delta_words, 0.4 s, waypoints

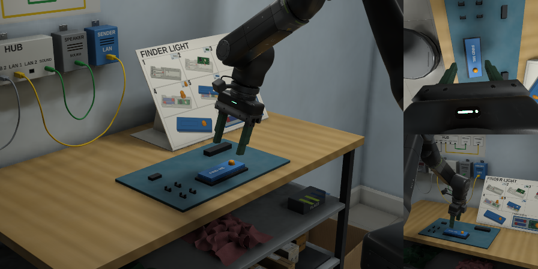R 67 507 1329, -25 97 -7, -70 -13 70, 66. Camera 602, 0 34 94, 100 0 0

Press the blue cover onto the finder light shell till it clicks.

R right 20 up 38 near 23 tipaway 17 cw 2
